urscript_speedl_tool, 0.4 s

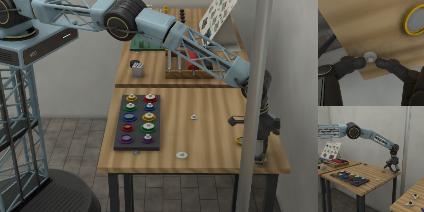R 346 919 1298, 17 98 3, 35 -9 93, 19, tips 0 -22 158, 30 124 157, 0 20 160, -30 125 157. Camera 934, 0 49 87, 100 0 0

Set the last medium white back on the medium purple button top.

speedl(in_tool([0.001, 0.002, 0.007, -0.01, -0.01, 0.00]), a=5)
rq_move(228)
set_thumb([0.000, 0.005, 0.000])
set_index([0.000, 0.000, 0.000])
set_middle([0.000, -0.005, 0.000])
set_ring([0.000, 0.000, 0.000])
